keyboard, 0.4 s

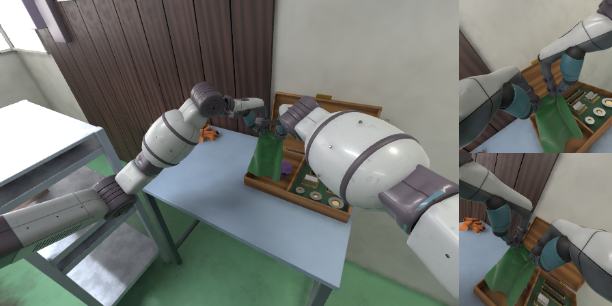R 149 426 637, -7 93 36, 27 -33 91, 0, tips 17 54 152, 31 63 155, 6 70 152. L 87 424 675, 35 93 10, -69 33 -64, 0, tips 17 -55 151, 31 -59 154, 6 -72 152. Base. Camera 1554, -5 61 79, 100 8 0

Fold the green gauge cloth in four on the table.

R> d1 r14 w1 L> r14 w1
